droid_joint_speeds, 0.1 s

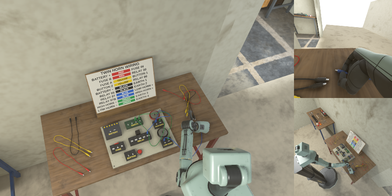R joints 28 14 81 -39 -72 103, 557 -391 0, 41 -22 -88, -46 -89 0, 0, tips 23 43 128, 25 67 130, 8 52 82, -13 49 73. Torso joints 690. Base. Camera -64 308 1574, 52 -21 -83, -34 -94 3

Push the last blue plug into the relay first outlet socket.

[0.00, 0.00, 0.14, 0.03, -0.11, -0.09, 1.00, 0.000, 0.000, 0.000, 0.000, 0.000, 0.000, 0.000, 0.000, 0.000, 0.000, 0.000, 0.000, 0.000, 0.000, 0.000, 0.00]
